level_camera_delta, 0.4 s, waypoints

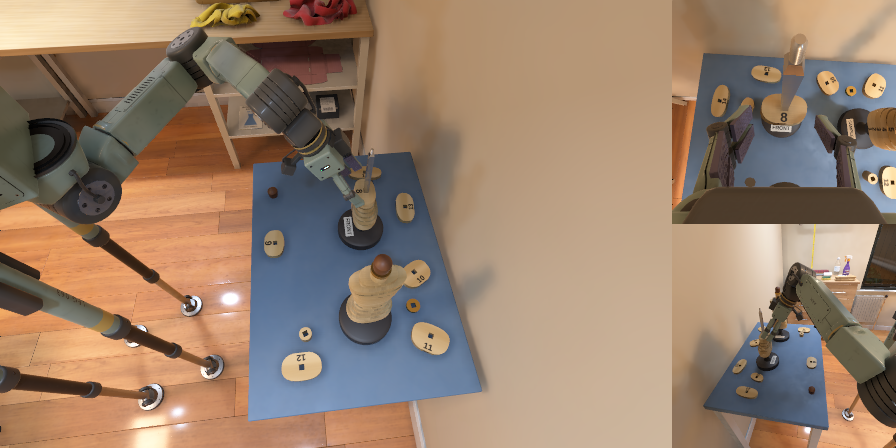R 42 539 412, 51 86 4, 15 -4 -99, 79. Base. Camera 1518, 1 86 51, 100 -1 0

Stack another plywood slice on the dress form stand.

R458480495462446506487 B500501500
